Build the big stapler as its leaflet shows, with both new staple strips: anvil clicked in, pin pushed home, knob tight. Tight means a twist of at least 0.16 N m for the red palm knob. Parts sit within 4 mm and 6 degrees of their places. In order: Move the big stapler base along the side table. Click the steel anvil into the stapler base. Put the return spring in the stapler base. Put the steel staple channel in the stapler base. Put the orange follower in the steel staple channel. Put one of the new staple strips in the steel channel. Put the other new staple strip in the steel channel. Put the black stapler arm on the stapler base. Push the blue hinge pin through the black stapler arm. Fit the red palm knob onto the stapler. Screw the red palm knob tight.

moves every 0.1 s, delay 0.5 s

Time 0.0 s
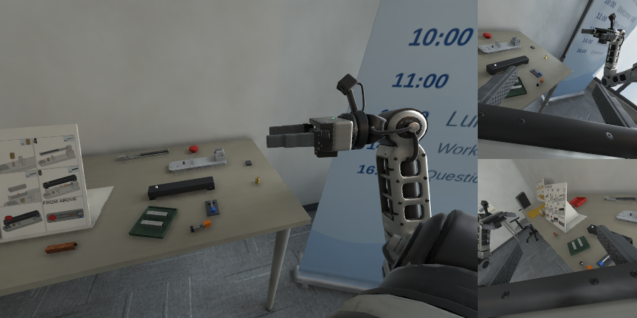C532 R513538338402514516519525595110e577593295 L417542289570519569571483432110e393580200

hold
B504500498
B514500492
B528500483
B540499475
B550498470
B557498466
B561498464
R500500500 L500500501 B561498464
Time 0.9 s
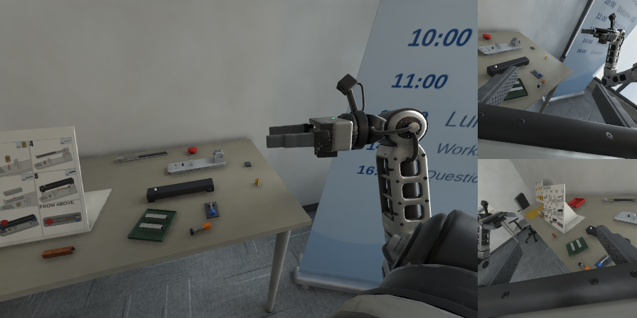C532 R512538338402514516519525595110e578593295 L417541289570519569572483432110e394580198

R501500500 B557498466
B550499469
B540499475
B529499483
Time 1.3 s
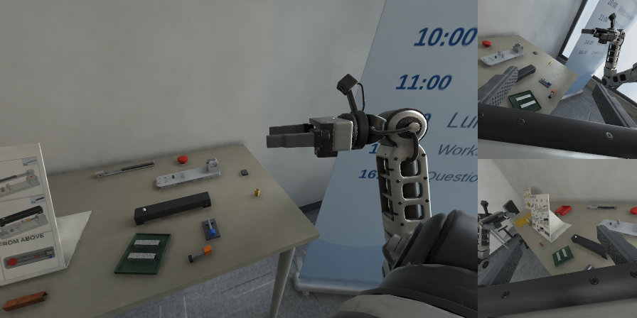C532 R513538338402514516519525595110e578593293 L417542289570519569571483432110e396580195

R500500499 B515500491
L500500498
hold
hold
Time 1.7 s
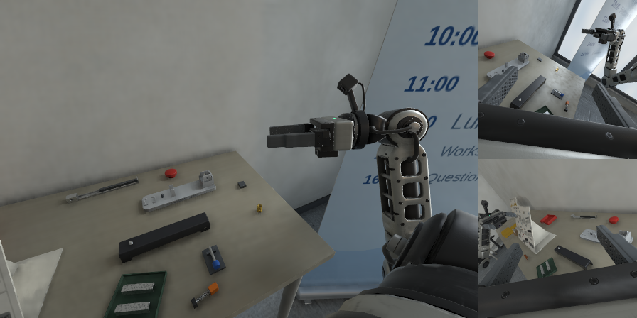C532 R513538338402514516519525595110e578593294 L417542289570519569571483432110e395579197

R500500501 L500500501
hold
hold
hold
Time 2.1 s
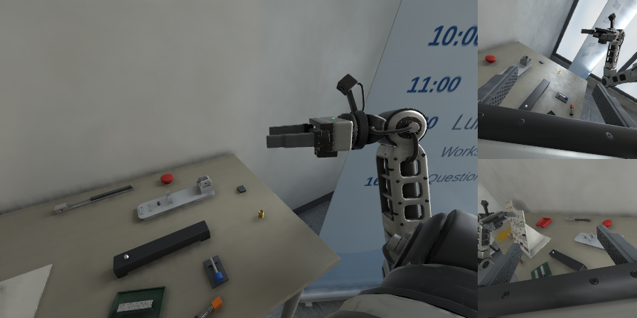C532 R513538338402514516519525595110e577593295 L417542289570519569571483432110e393580200

R491504505501499498500
R481509510501497496495
R474514513503494493500
R471517513505492489497
R470518514505491486500
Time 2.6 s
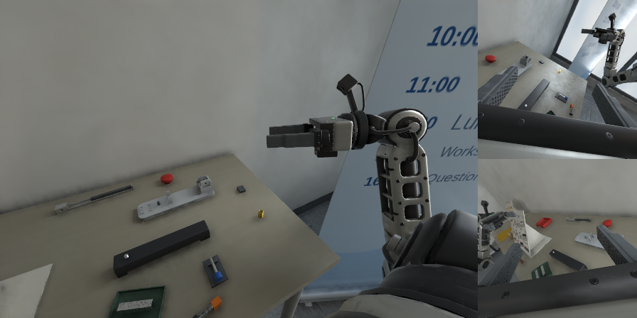C532 R513538338402514516519525595110e577593295 L417542289570519569571483432110e393580199

R470518514505490486497
R471519514506490486500
R472520514506491486500
R472519514505491486500e488476530
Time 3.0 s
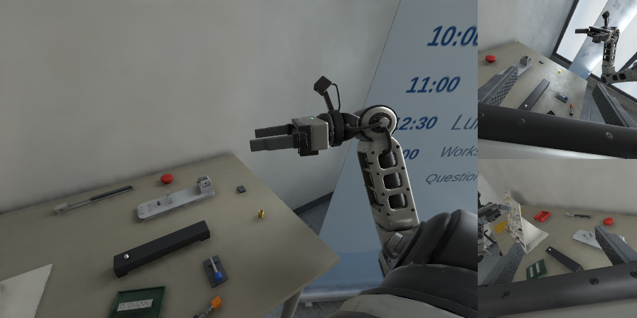C532 R504543342403522510515521597102e578591299 L417542289570519569571483432110e393580200

R473519515505490486494
R473519515506490486500
R473519515506490487500
R473520514506490487500
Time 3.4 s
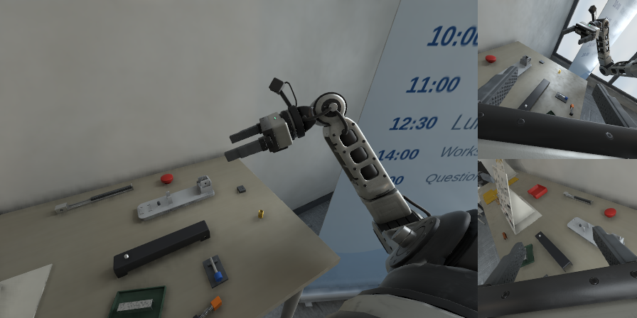C532 R491551348409542499503511599099e579580312 L417542289570519569571483432110e393580200

R473520514506490486500
R474520514506490486500
R474520515505491486497
R475521515505491486500
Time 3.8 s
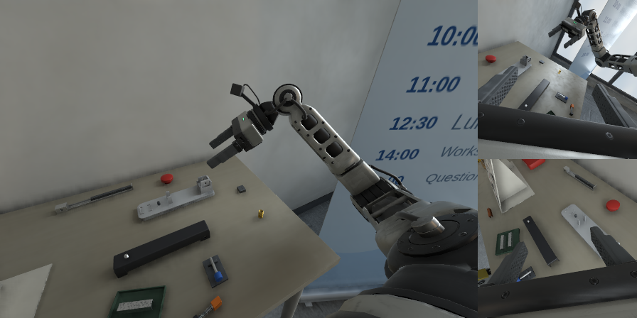C532 R479559354421560490490504599093e571570325 L417541289570519569571483432110e393579200

R475522514506490486500
R476524514506490487500
R477525514506491487500
R479528513506491487500
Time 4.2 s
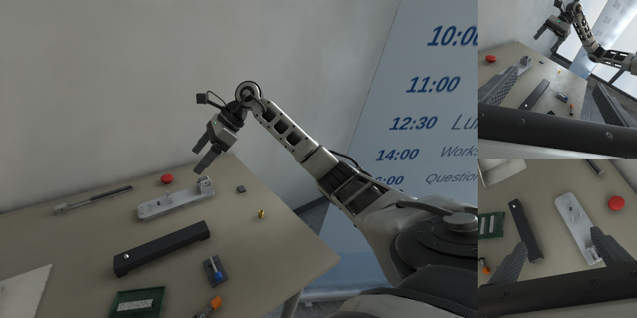C532 R467568361437576484475499597092e554565333 L417541289570519569571483432110e393579200

R482530511505491488500
R488528508503494492500
R493523505502498496500
R497513502
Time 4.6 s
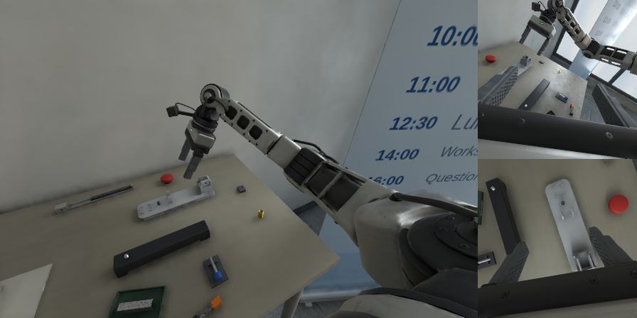C532 R457578367457588482460499592090e536559337 L417541289570519569571483432110e393579200

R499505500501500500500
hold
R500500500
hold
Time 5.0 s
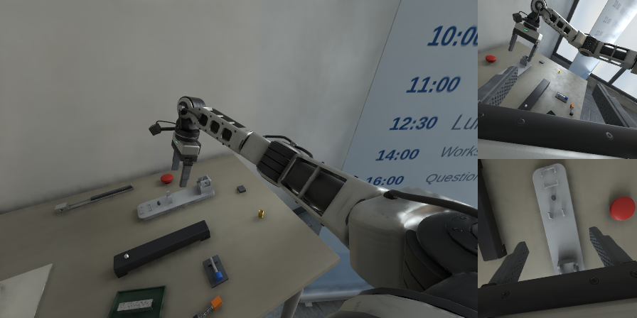C532 R450590371473595484450501587090e520554336 L417541289570519569571483432110e393579200

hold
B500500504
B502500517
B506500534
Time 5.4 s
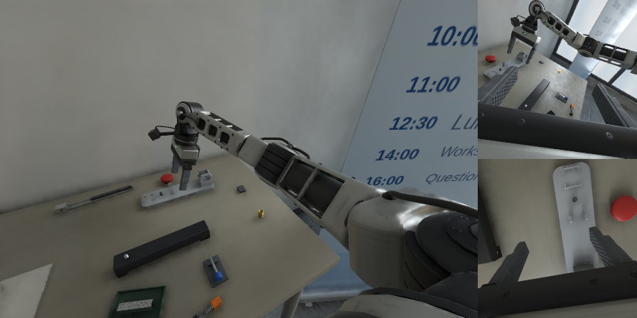C532 R450593372473595485450500587090e519555335 L417541289570519569571483432110e393580200

R498500499 B509500549
L498500499 B511501557
L499500499 B511501557
R499500500 B509500548
B505500532
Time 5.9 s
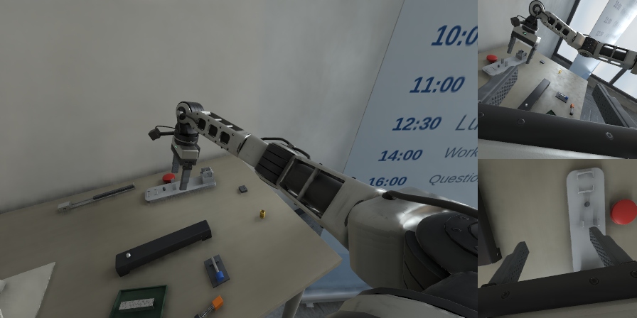C532 R450593372473595485450500587090e519555335 L417541289570519569571483432110e393580200

R502499501 B502500514
L502500500
hold
L500500501
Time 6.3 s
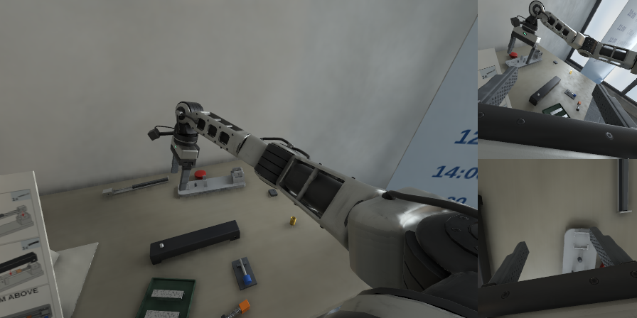C532 R449593371473595485450500587090e519555335 L417541289570519569571483432110e393579199

hold
hold
hold
R509497504500501500500
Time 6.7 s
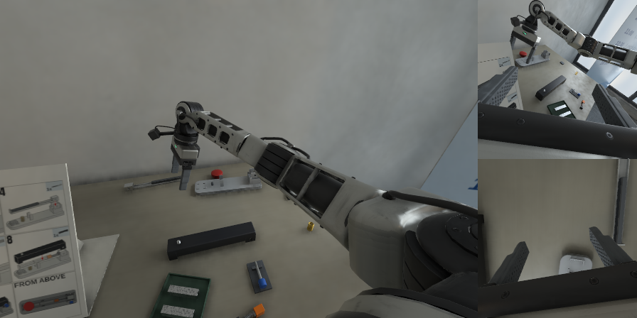C532 R450592372473595485450500587090e519555335 L417542289570519569571483432110e393580199

R518494508500503501500
R529493513499506502500
R536493515498509502500
R540493517499510502500
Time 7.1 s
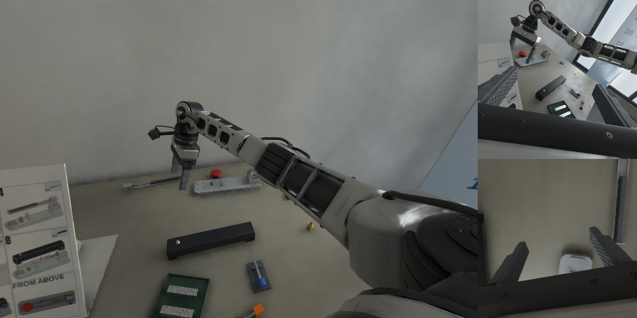C532 R450592372473595485450500587090e519555335 L417541289570519569571483432110e393579200

R542493518499510501500
R543495519499511500500
R542497519500511499500
R540502518501510498500
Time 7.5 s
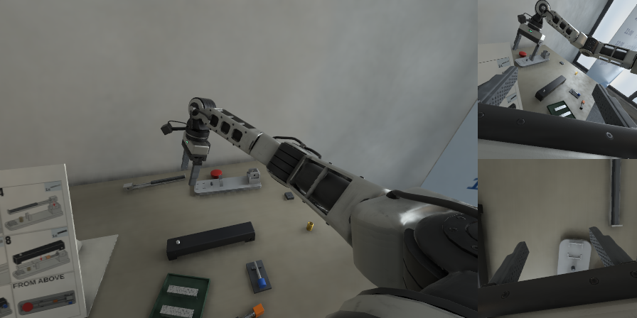C532 R459590376470595486456500590090e526555337 L417541289570519569571483432110e393579200

R536505516501508497500
R526511511500506498500
R515514506500503499500
R506510503
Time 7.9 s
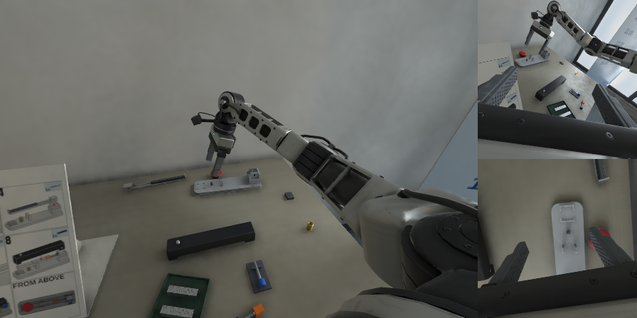C532 R477587384467594490471500596090e541556338 L417541289570519569571483432110e393579200

hold
hold
hold
R499508499500501500500
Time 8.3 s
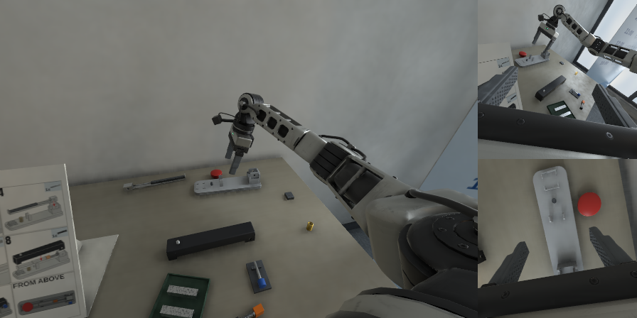C532 R491591390469595494482500598090e550555338 L417541289570519569571483432110e393580200

R499517499
R500520500
R500519500
R500518500
R500519500e497510497
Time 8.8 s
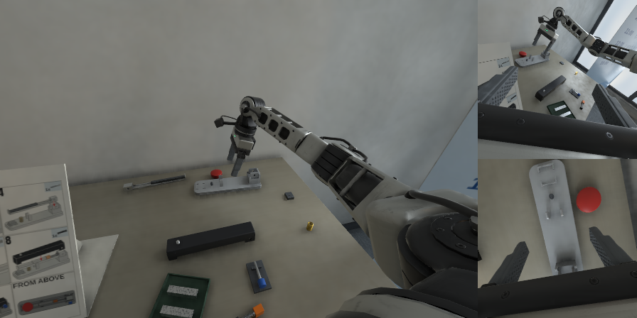C532 R492592390469595495482500598090e551556337 L417541289570519569571483432110e393579200

R500518500
R500518500
R501517500
R500516500
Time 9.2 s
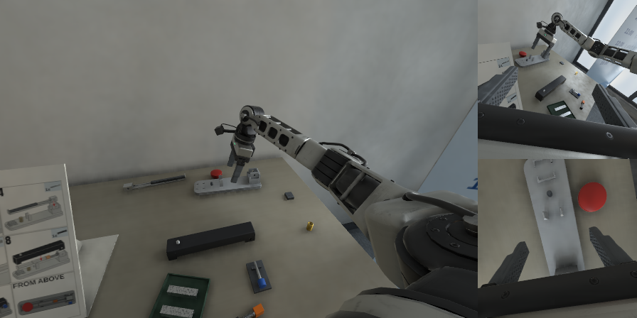C532 R491600390469595495483500599090e552559336 L417541289570519569571483432110e393579200

R500510500
hold
hold
R500499500500500500469
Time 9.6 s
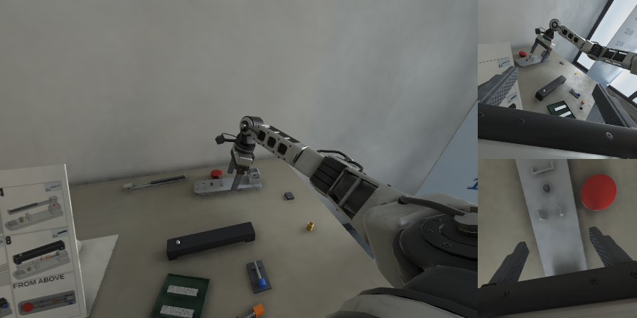C532 R491608390469595495483500599090e551563335 L417542289570519569571483432110e393580200

hold
R500500500
hold
hold
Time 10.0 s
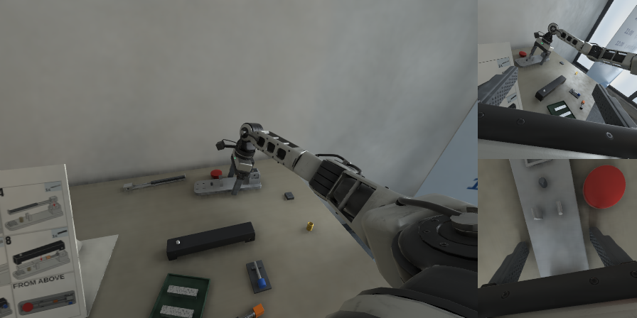C532 R492613390469595495483500599090e551564334 L417542289570519569571483432110e393580200

hold
R500489499
R499478499500502500500
R497465499500506500500
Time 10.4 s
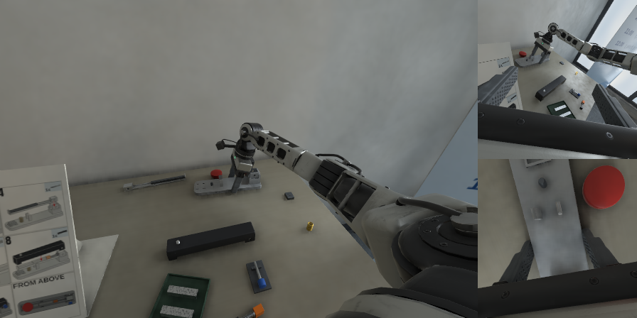C532 R491612390469595495483500599070e551564334 L417542289570519569571483432110e393580200

R494458498501510501500
R491460494500512501500
R488460490500512501500
R483464487501512502500
R481471484501512502500
R479480482500511501500
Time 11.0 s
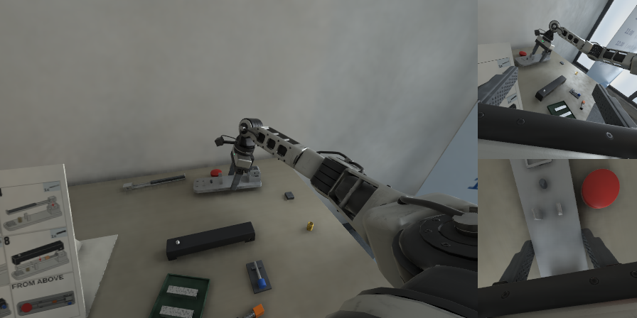C532 R491607389471596496487500599070e552562334 L417541289570519569571483432110e393579199

R477482481500511501500
R476486480500512501500
R477490480500511501500
R482499484500508500500
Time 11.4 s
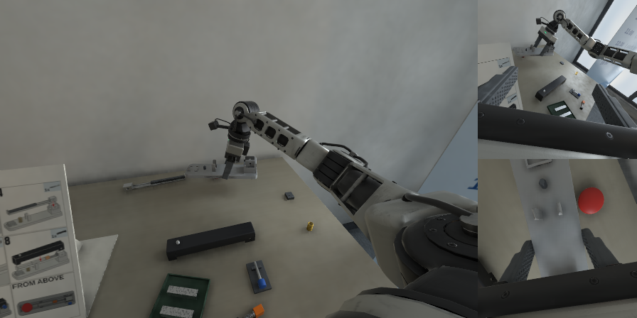C532 R486593385470595502507500600070e553559336 L417542289570519569571483432110e393579199

R488504489500505500500
R495503494e497508497
Re499506498
hold
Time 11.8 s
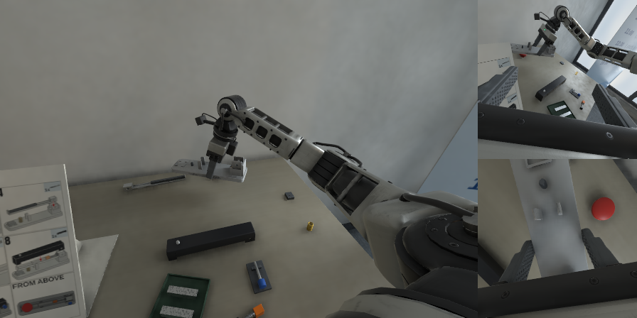C532 R476587378471595508526500597070e549560336 L417542289570519569571483432110e393579199

hold
R500494499500500501500
hold
B498500496
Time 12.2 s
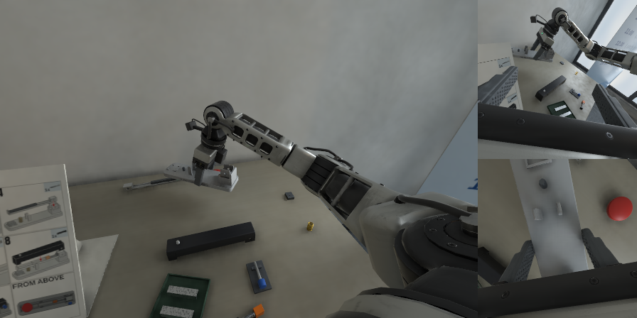C532 R470590372472595510534500594070e546563335 L417542289570519569571483432110e393579199

B493500485
R502494499 B485500470
R504494500 L502499499 B478501455
B472502444
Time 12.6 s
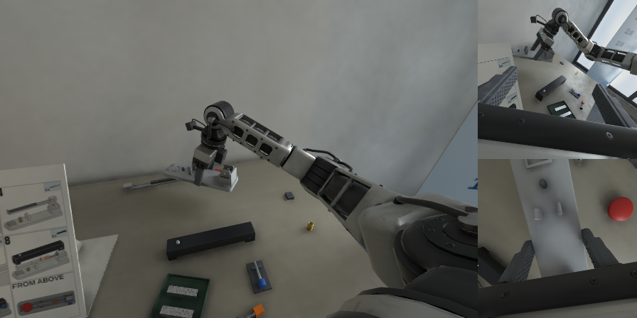C532 R470590373471595510534500594070e545563335 L417542289570519569571483432110e393579199

L501499499 B468502436
B466502431
R502493499 L501499499 B466502430
B468502434
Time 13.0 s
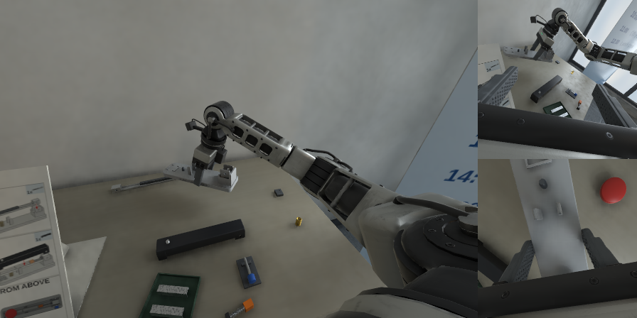C532 R470590372471595510534501594070e543563336 L417542289570519569571483432110e393579198

B471502441
B476501452
R499494499 B483501465
R498495499 L499500498 B491500481
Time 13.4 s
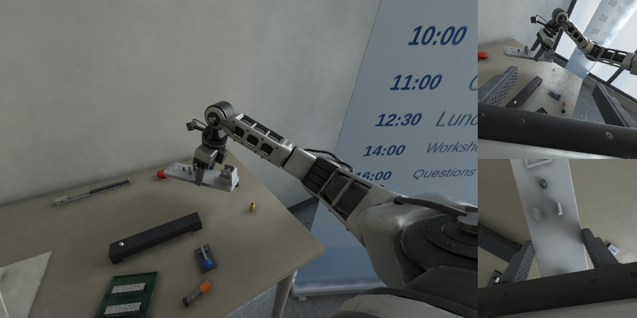C532 R471590373471595510534501594070e541563337 L417542289570519569571483432110e392579198

hold
R498494499
R499494499
hold
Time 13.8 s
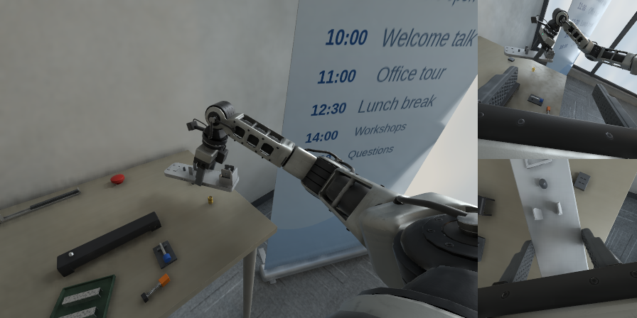C532 R471590373471595510534500594070e544563336 L417541289570519569571483432110e392579199

R501494499
hold
hold
R495496494500503500500
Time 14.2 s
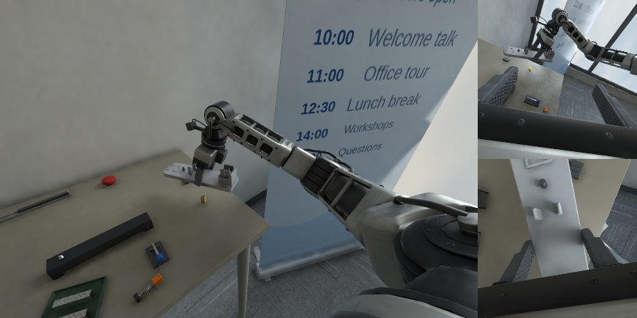C532 R470590373471595510534500594070e546563335 L417542289570519569571483432110e393579199

R488499488500507500500
R480504482501511501500
R478507480501514501500
R476510478500516501500
R477511479500517501500
R478512480500517501500
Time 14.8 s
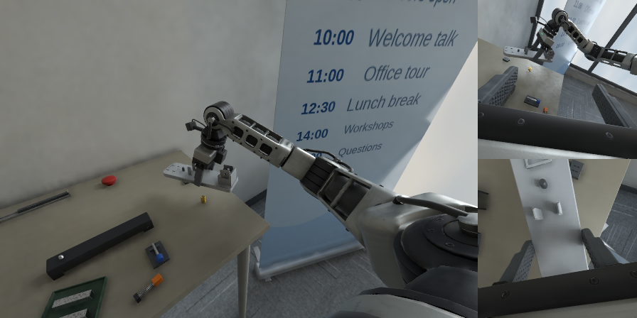C532 R470590372472595510536500593070e545563335 L417542289570519569571483432110e393579199

R480513481500516500500
R485515484500513500500
R490515490501509501500
R496507496501504501500
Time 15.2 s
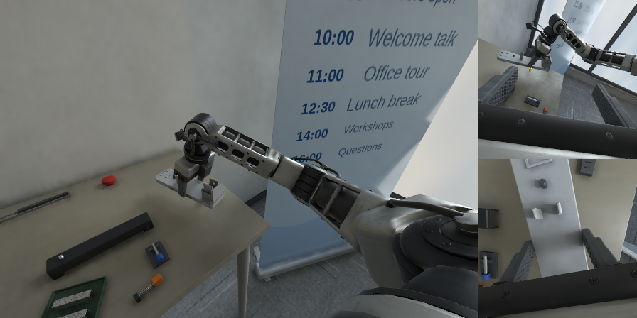C532 R460596364474595517555500584070e539568333 L417542289570519569571483432110e393579199

hold
hold
hold
hold
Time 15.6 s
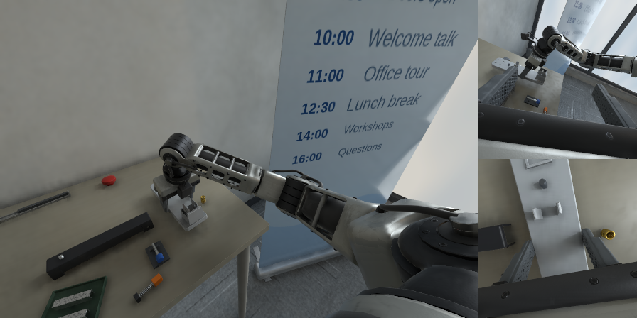C532 R451604357479595522574500568070e530573330 L417542289570519569571483432110e393579199

hold
R500493498
hold
R500493499
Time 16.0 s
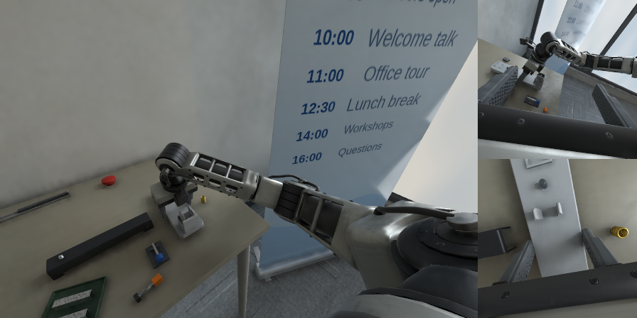C532 R450608356480595523576500565070e530574329 L417542289570519569571483432110e393579199

R500494499501501500500
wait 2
R501500500
R501506500
R501507499500500500500
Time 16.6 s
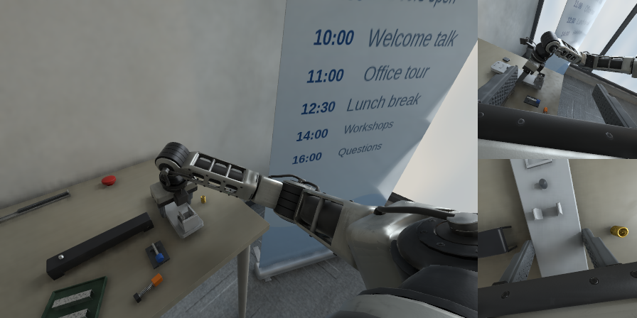C532 R450607356480595523576500565070e529574329 L417542289570519569571483432110e393579199

R500503499
R500500499
R500502499
R500503499
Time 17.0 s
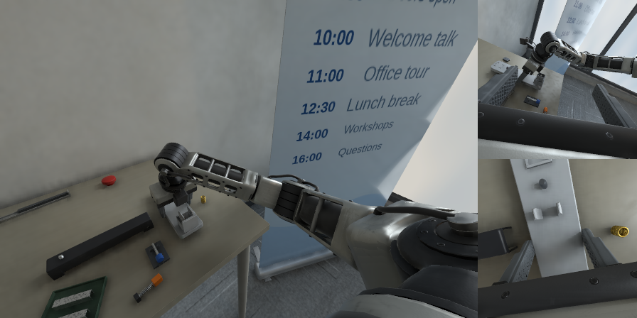C532 R450608356480595524577500564070e529574329 L417542289570519569571483432110e393579199

hold
hold
R500495499
hold
